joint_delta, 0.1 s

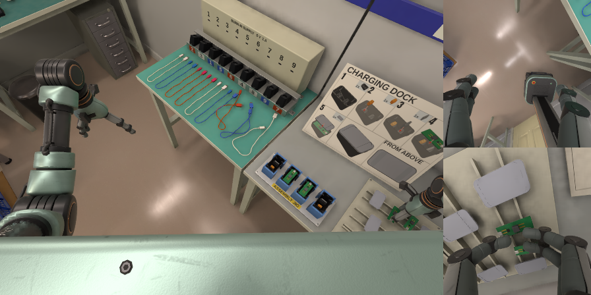R joints -11 50 58 53 -62 38, 269 -646 838, -7 -7 -99, 46 -89 3, 16, tips 0 -17 129, 12 16 131, -12 16 131. L joints 21 22 93 22 -114 91, 505 359 1050, 0 0 -100, 0 -100 0, 126, tips 0 75 145, 12 -74 147, -12 -74 147. Torso joints 902. Base. Camera 117 -2 1645, 47 -1 -88, -1 -100 0

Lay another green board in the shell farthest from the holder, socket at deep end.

R518484477485505488501t500500500i500500500m500500500 B500500500
